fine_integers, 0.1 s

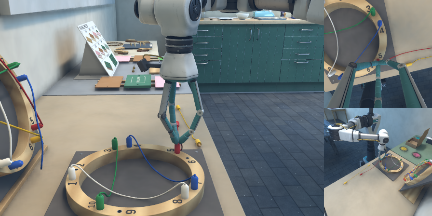R 453 -216 837, 0 0 -100, -71 -71 0, 0, tips 0 -4 200, 4 3 200, -5 4 200. Base. Camera 506 465 1145, -2 -95 -32, -100 3 0
45318,-21618,83671,-28977,12044,-47,0,0,-440,19974,444,339,20044,-505,354,20001,0,0,0

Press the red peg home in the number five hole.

45306,-21619,83503,-29003,12049,-6,0,0,311,19774,-606,-361,19644,445,-246,19701,13,-7,3
